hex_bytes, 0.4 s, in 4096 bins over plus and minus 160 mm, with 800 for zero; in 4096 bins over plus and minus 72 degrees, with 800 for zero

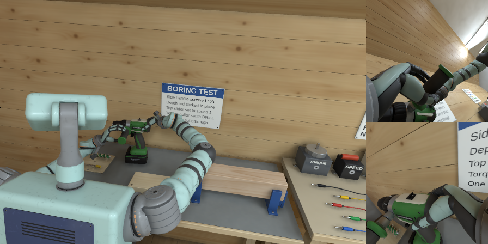R -174 555 1084, -85 53 0, 0 0 100, 67, tips 13 1 106, 18 78 107, 3 83 106. L -258 556 976, 100 8 4, -8 100 1, 40, tips 12 -13 105, 18 -66 105, 3 -66 105. Base. Camera 776, 2 43 90, 100 -5 0

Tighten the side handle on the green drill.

7FE7F98348008008000647F76CC7CF8028C77DF80084E7FD7FC8037FC800800800813800800800800800800800800800800800800
